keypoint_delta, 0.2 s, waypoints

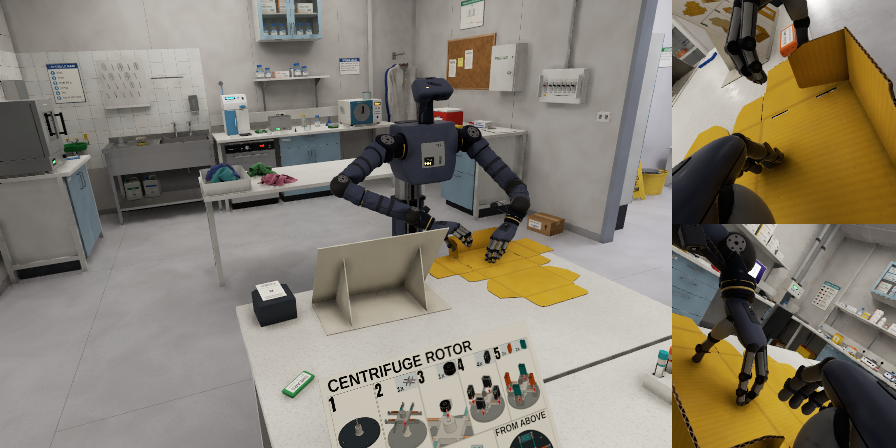R 461 652 1514, 50 85 -14, 74 -51 -43, 57, tips 14 11 125, 21 82 125, 4 82 125, -12 83 122, -28 85 109. L 610 710 1535, -5 100 1, 78 3 63, 96, tips 15 10 122, 21 -104 125, 4 -106 126, -13 -107 122, -28 -104 102. Base. Camera 726, -2 34 94, 100 5 0

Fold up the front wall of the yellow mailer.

R521501501501499503499505513t500503500i500499500m500500500r500500500l500499500 L501513500495495501512504515t502498501i500498500m501513502r500501500l500500500 B500500500
